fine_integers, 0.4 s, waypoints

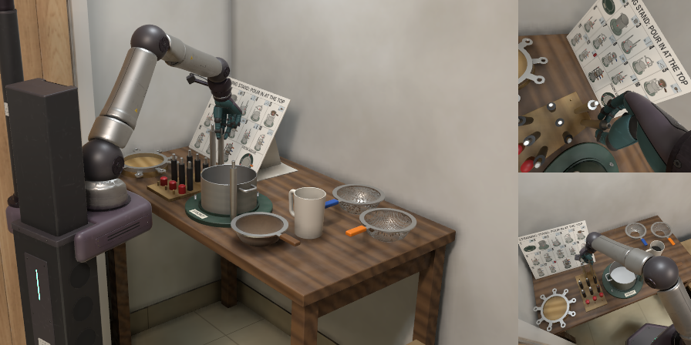R 671 108 173, -26 -5 -97, 94 20 -26, 17, tips 15 29 124, 24 62 126, 6 61 125, -10 40 66, -22 39 59. Base. Camera -1103 -1334 937, 75 55 -36, 59 -81 1
67055,10826,17326,-18592,-23032,3059,1709,1490,2949,12423,2353,6169,12584,634,6149,12546,-992,4022,6559,-2166,3915,5934,0,0,0

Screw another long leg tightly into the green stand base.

67067,10809,17363,-18594,-23033,3058,71,1573,4083,12119,2265,5675,12377,633,5676,12326,-992,4022,6259,-2066,3915,5734,-17,-8,0
